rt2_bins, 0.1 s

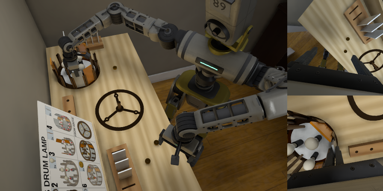R 311 -621 121, 0 0 -100, 61 80 0, 5. L 441 49 247, 0 0 -100, 0 -100 0, 110. Base. Camera 741 76 969, -50 -30 -81, -55 83 4

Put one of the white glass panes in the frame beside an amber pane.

0 128 128 128 128 128 128 210 128 128 128 128 128 128 0 128 128 128
